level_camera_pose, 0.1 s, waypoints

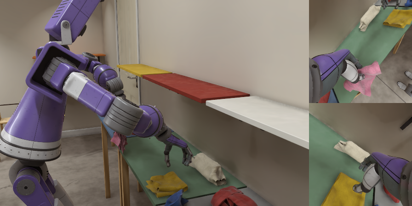R 82 516 1170, 0 100 0, 95 0 32, 55, tips 15 12 124, 21 81 126, 4 82 125, -13 82 121. L -170 457 1493, -32 95 0, -95 -32 0, 1, tips 14 -37 124, 21 -53 125, 4 -53 125, -13 -48 122. Base. Camera 605, 0 22 98, 100 2 0
R521629543500600500595500532055t500500500i500500500m500500500r500500500 L458614623468595500405468500001t500500500i500500500m500500500r500500500 B500500500

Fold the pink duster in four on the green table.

R520629543500600500595500533055r500500501 L452619623465593494408464483001t502488496i499505498m500504498r500499500
